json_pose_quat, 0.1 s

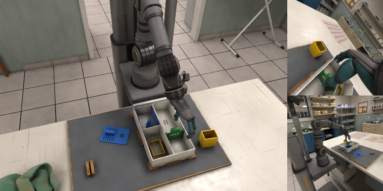R 477 4 960, 4 -2 -100, 98 21 4, 68, tips 12 -1 105, 18 80 106, 4 80 106. Base. Camera 878 -263 1592, -66 21 -72, 29 96 1
{"arm": {"position": [0.477, 0.004, 0.960], "rotation": [0.025, 0.629, 0.777, 0.004], "gripper": 0.068, "thumb": [0.012, -0.001, 0.105], "index": [0.018, 0.080, 0.106], "middle": [0.004, 0.080, 0.106]}, "base": [0.000, 0.000, 0.000]}

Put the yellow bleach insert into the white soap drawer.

{"arm": {"position": [0.484, 0.022, 0.960], "rotation": [0.020, 0.533, 0.846, 0.006], "gripper": 0.069}}
